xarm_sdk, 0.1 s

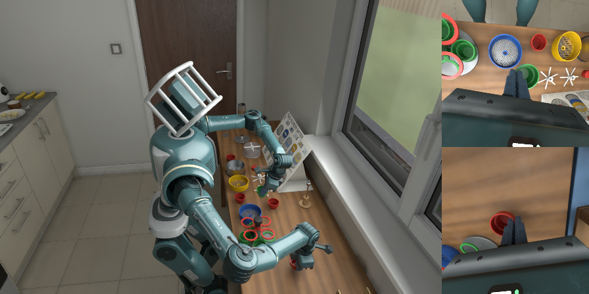R 441 -330 53, 0 12 -99, -1 -99 -12, 3. L 370 8 141, -32 19 -93, 22 97 12, 3. Base. Camera 105 -1045 1057, 6 85 -53, 100 -9 -3
right.set_servo_cartesian([440.6, -330.1, 52.8, -173.2, 0.0, -0.6])
right.set_gripper_position(24)
left.set_servo_cartesian([370.0, 7.5, 141.3, 172.6, -20.6, 169.7])
left.set_gripper_position(24)
base.move(0.0, 0.0, 0.0)

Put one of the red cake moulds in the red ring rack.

right.set_servo_cartesian([440.6, -330.1, 89.6, -173.2, 0.0, -0.6])
right.set_gripper_position(0)
left.set_servo_cartesian([393.1, -24.3, 141.4, 172.8, -20.1, 185.0])
left.set_gripper_position(2)
base.move(-0.1, 0.0, 0.0)
